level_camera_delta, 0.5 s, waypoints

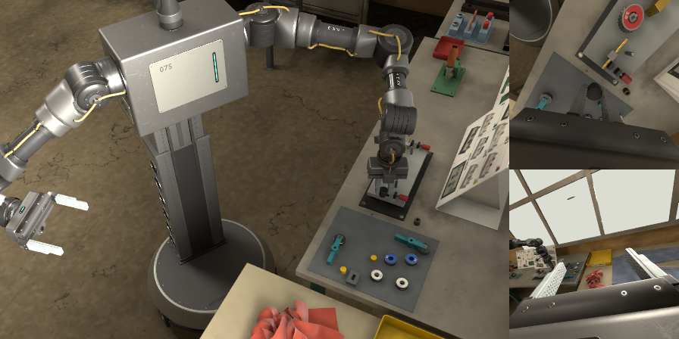R -448 972 750, 96 7 -26, -27 5 -96, 110. L 329 1316 1125, 0 100 0, 100 0 -5, 25. Camera 1435, -3 73 68, 100 5 0

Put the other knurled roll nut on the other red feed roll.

R500500500 L528491578500412500475
